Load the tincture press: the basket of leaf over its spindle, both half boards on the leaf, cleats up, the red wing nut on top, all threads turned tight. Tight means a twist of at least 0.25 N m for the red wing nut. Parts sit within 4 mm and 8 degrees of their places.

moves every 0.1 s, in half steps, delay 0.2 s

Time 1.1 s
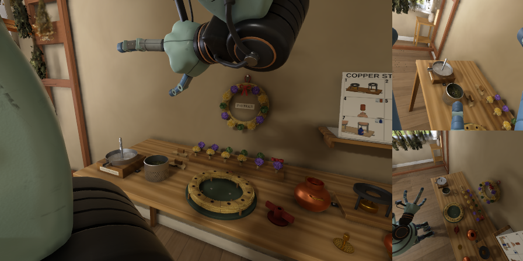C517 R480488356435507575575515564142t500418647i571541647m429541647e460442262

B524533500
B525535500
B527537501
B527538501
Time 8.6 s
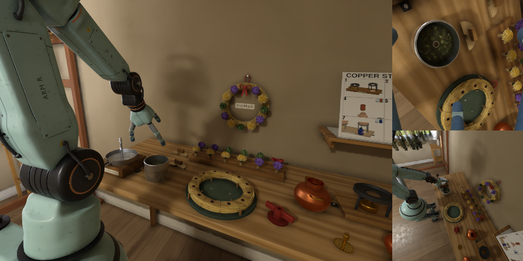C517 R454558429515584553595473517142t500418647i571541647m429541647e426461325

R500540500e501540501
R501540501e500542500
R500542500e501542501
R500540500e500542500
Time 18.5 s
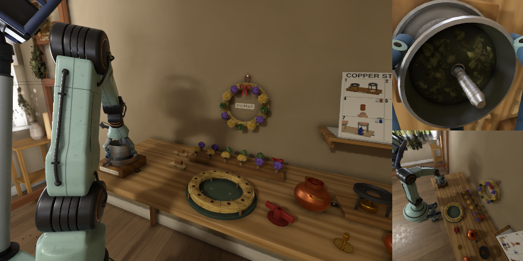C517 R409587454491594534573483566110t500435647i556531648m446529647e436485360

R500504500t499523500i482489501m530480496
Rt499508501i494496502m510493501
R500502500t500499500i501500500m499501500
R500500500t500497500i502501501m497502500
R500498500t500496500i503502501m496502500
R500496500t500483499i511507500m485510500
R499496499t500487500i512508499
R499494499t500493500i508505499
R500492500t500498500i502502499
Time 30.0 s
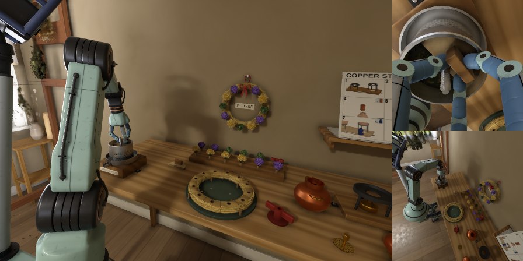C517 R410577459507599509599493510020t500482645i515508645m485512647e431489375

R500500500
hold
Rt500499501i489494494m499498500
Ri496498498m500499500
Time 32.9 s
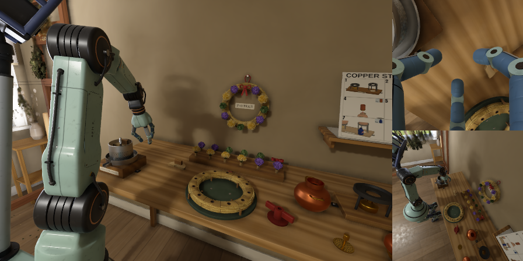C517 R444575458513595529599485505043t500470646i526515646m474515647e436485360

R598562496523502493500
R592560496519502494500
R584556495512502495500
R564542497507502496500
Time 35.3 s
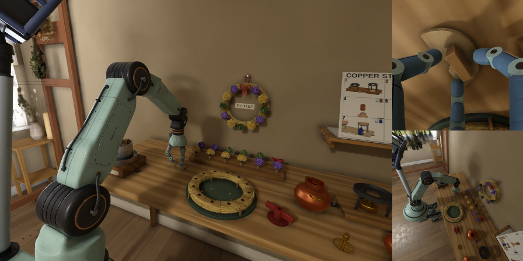C517 R479605462500600500600500505043t500470646i526515646m474515647e450501392

hold
Rt500510500i492495500m509495500
Rt500511500i490494499
Ri488493497
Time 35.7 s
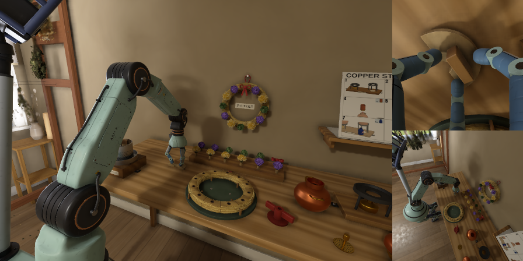C517 R479605462500600500600500505043t500470646i526515646m474515647e450501392

Ri488493496
Ri488493496
Ri488493495m502499500
Rt500502500i487493493m504500499
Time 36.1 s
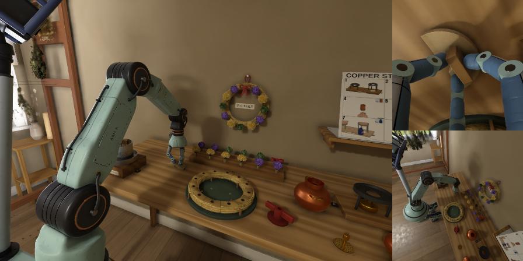C517 R479605462500600500600500505022t500480647i514508645m482510647e450501392

Rt500503500m507501499
Rt500505500m509502498
Rt500506499m511503497
Rt500506498m512504496
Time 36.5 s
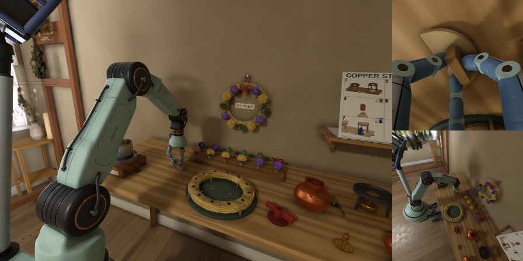C517 R479605462500600500600500505020t500480647i513507645m481508647e450501392

hold
R500498500
R500480500
R497458500500498500500
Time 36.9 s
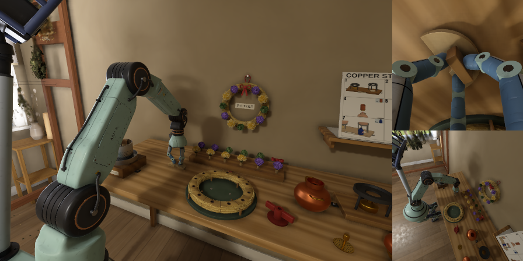C517 R479605462500600500600500505020t500482647i514508645m484511647e450501392

R485436498501486499500
R471422494501472499500
R459420490503454497500
R451430490504436496500
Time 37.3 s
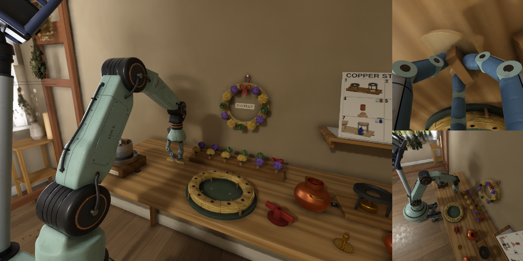C517 R477595462501600501599499512020t500482647i514508645m484511647e448498389

R448442490504426496500
R451450490504420496500
R451454490503418495500
R450458488503416492500
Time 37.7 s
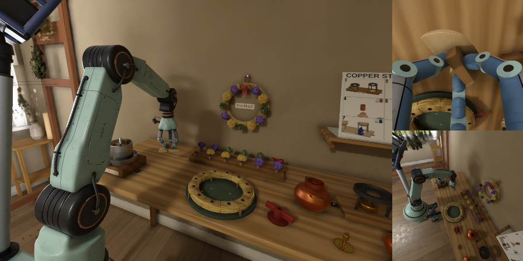C517 R467580460502600505582495556020t500482647i514508645m484511647e442492379

R448460490503418492500
R445462490502418490500
R444464488502416487500
R444466488502418487500
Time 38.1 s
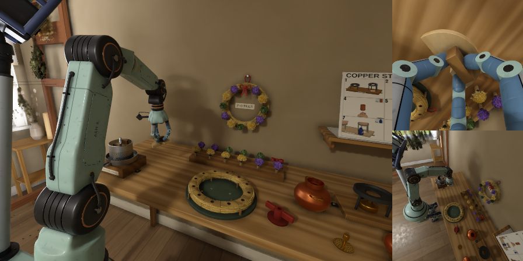C517 R456571457504599510534489594020t500482647i514508645m484511647e438488370

R444466488502418487500
R443468489501418486500
R441470488500418484500
R441472488500418484500
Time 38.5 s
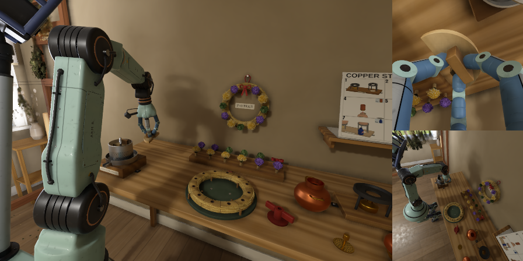C517 R444564455506599516472487595020t500482647i514508645m484511647e436485361

R441474488501418483500
R440478486500420482500
R437480486498420480500
R433484487498420480500
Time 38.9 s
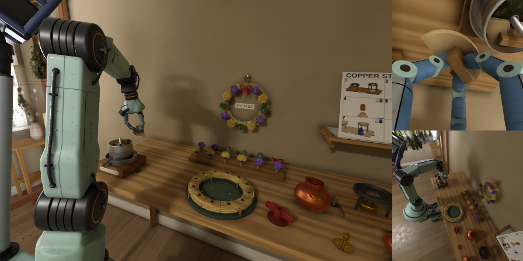C517 R431558452508597521421494561020t500482647i514508645m484511647e436484354

R427490484498428480500
R420498482500434482500
R426520486498448486500
R443542489498466491500
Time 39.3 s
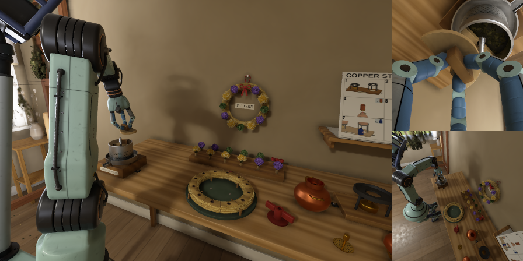C517 R416555449510596526401509509020t500482647i514508645m484511647e439484352

R468546494499484496500
R487538498
R499524499
hold
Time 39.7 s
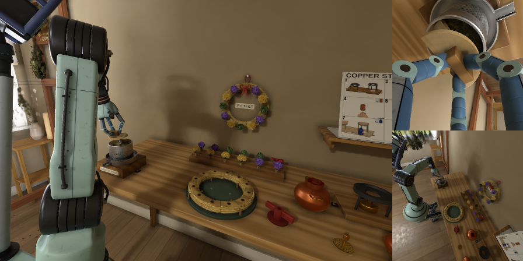C517 R406563446511596527402515487020t500482647i514508645m484511647e439484354

hold
R500498500
hold
R500506503500504500500
R500512506499506499500
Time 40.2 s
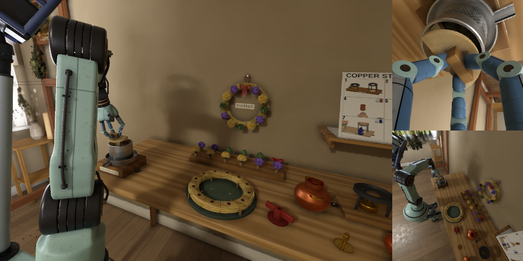C517 R406565446511596527402515487020t500482647i514508645m484511647e438484355

R501518507497506500500
R501524504497502500500
R501526501497500500500
R501522501496500501500
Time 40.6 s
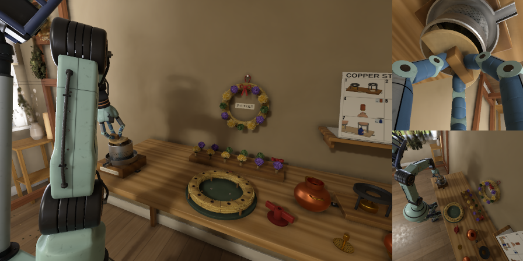C517 R406567447512596526402515490020t500482647i514508645m484511647e437485357

R501516501493500504500
R503510503487500506500
R502506506477500510500
R502502509470500511500
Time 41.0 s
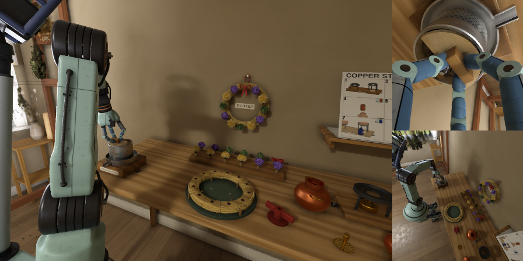C517 R406572448511597522401513490020t500482647i514508645m484511647e436485360

R504502510467500514500
R504500510465500515500
R505500512465500515500
R504502510468500512500
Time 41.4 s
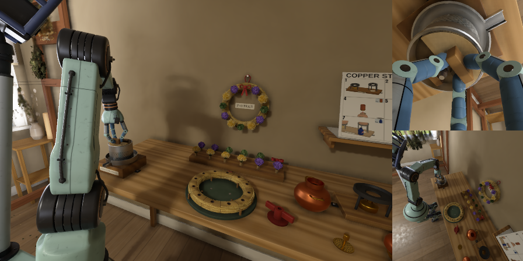C517 R407572449503600502401503488020t500482647i514508645m484511647e433487369

R504508507478500509500
R501512501
R500512497506500498500
R498512494515498492500
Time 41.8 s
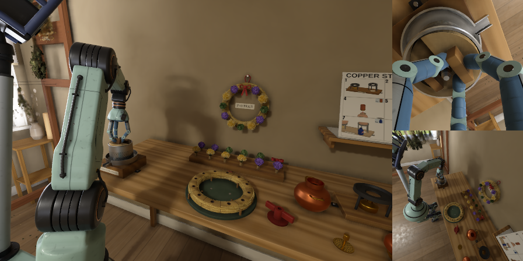C517 R407573450494598480401492489020t500482647i514508645m484511647e431492381

R496512493517498493500
R498510494517498493500
R499508496512500495500
hold
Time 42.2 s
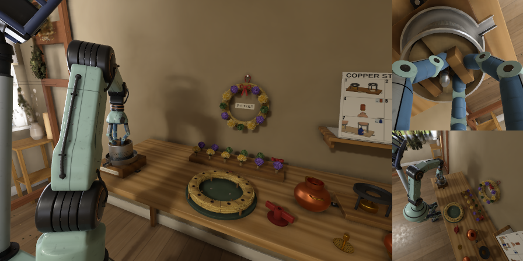C517 R407576449497599487401496487020t500482647i514508645m484511647e431490377

hold
hold
hold
Rt500499500i493496497m500499500
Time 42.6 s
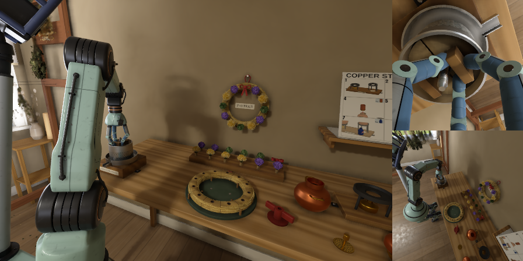C517 R407577449500600492401499487020t500482647i514508645m484511647e432489375

Rt500499500i499500500m501500500
Rt500498500i502501500m499502500
Rt500497500i504502500m497503500
Rt500496500m497503500
Ri502501500m497502500
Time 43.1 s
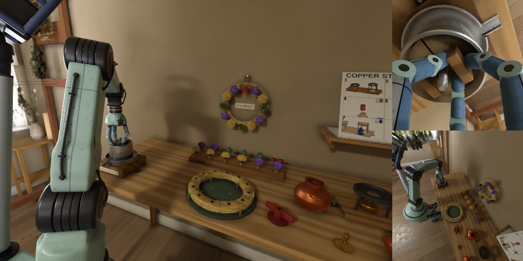C517 R407577449500600492401499487023t500480648i516509646m483511647e432489375

Rm499500499
Rt500500499i501501500
R500498500i501501501m500499500
R500492500i501501501
R500480500
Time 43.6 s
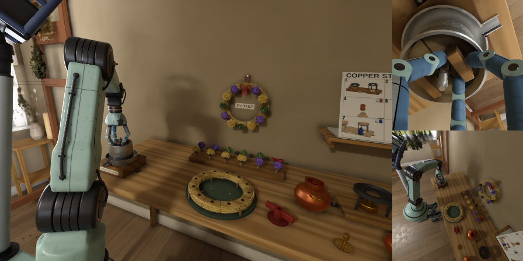C517 R407577449500600492401499487030t500476647i519510646m480513646e432489375

R500470500m500499500
R500474500
hold
hold
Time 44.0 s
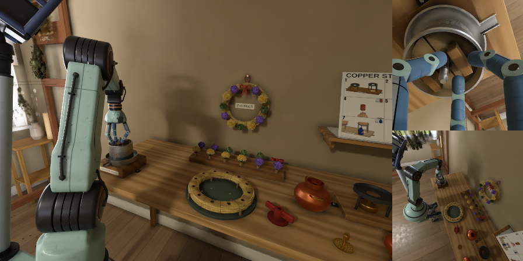C517 R407573449500600493401499487030t500477647i520511647m480512647e432489374

hold
R501480499t500488500i510506500m490506500
R503454497i511507500m489506500
R509426495
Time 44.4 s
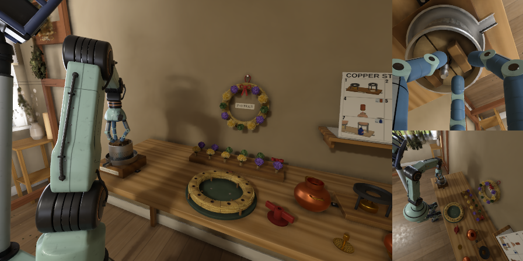C517 R407572449500600492401499487030t500477647i520511647m480512647e432489373

R517406493501502499500
R531394483502506496500t500499500i502501500
R544390477502508496500
R556394472500510494500
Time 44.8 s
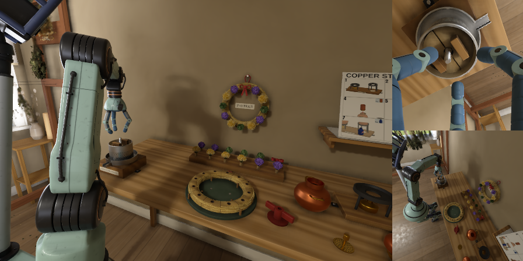C517 R409557448500600493401499488054t500465647i530518647m469518647e433487369

R566398466500512494500
R572410460502514493500
R578416458502518490500
R582424457503520489500
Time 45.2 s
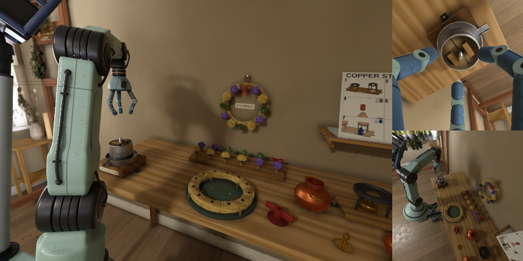C517 R421534442503600494400502495055t500464647i531518647m469518647e435485362

R588432457503522489500
R592440453503522489500
R595444450505524488500
R597450449506524486500
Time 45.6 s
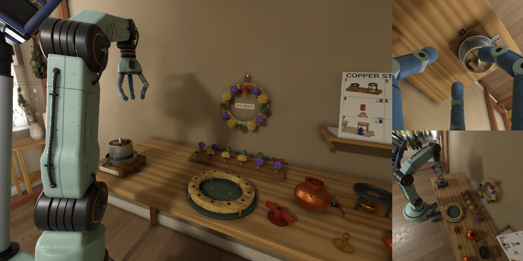C517 R438517433508600497401509510055t500464647i531518647m469518647e436484354

R599458449506524486500
R604464448506524486500
R605470447505524488500
R605478447506522489500
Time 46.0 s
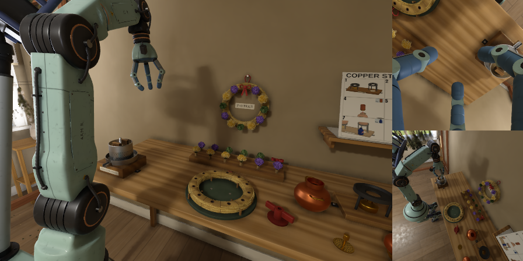C517 R459506423516599500405515527055t500464647i531518647m469518647e433483347

R608484444508522488500
R608490444509524486500
R604496448508522488500
R567502467503514492500
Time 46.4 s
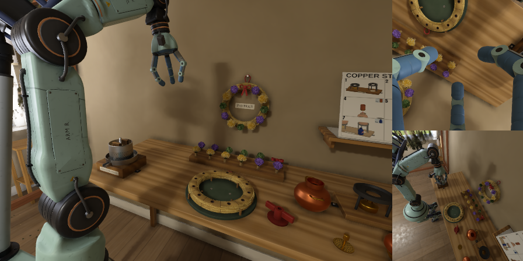C517 R482500411523597502412520544055t500464647i531518647m469518647e427483348

R528504489
R506502498500502497500
hold
hold
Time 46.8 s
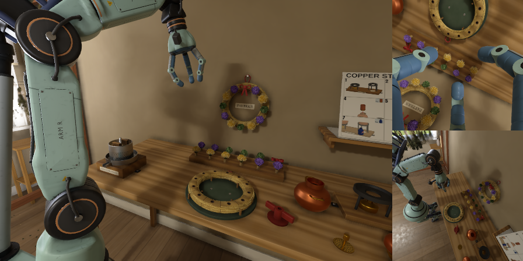C517 R497500404528596503419522554055t500464647i531518647m469518647e425484351

hold
hold
R513512512
R533528525500502500500
R556548533501506499500
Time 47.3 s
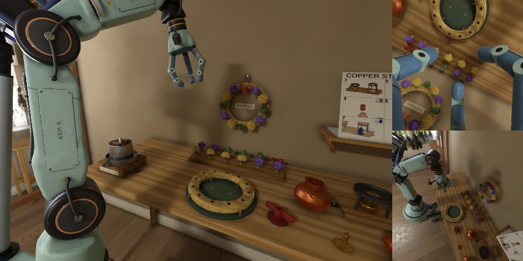C517 R497500404529596503419523554055t500464647i531518647m469518647e424484351

R572566533504510496500
R582578521507516493500
R586584507510522491500
R584588489513526491500
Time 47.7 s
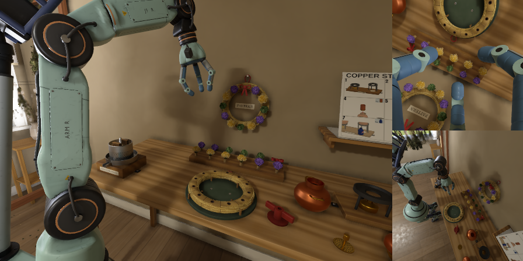C517 R508510411530595503422523558055t500464647i531518647m469518647e430484355

R582590475515530490500
R577588464518530490500
R573588456518530490500
R571588448518532490500
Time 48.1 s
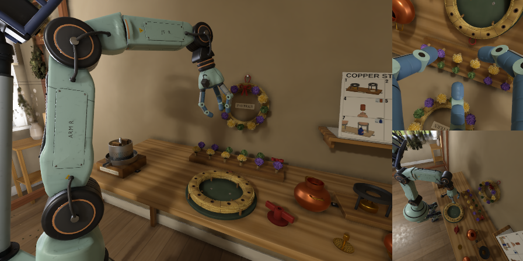C517 R526528410536593505435521573055t500464647i531518647m469518647e433485358

R566586442518530490500
R563588436518530490500
R559586434518530490500
R556586434519530491500
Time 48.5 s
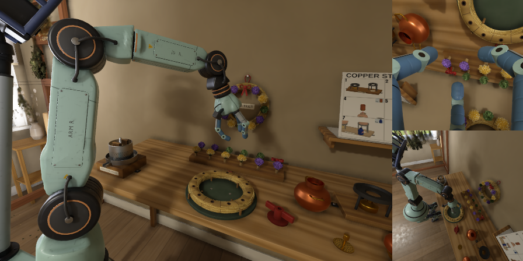C517 R541547399543590508454514588055t500464647i531518647m469518647e435485360

R554588431519528491500
R552592429519526491500
R547594429517522493500
R541594437512516495500
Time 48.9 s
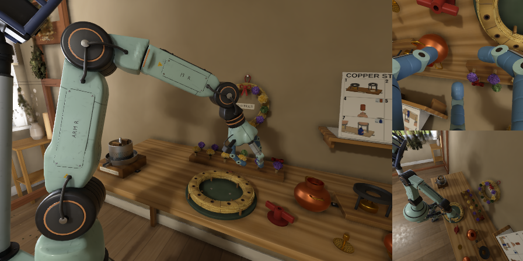C517 R554566386550586511475503597055t500464647i531518647m469518647e442486362

R533590447507512496500
R520572466
R508548482
R502524493
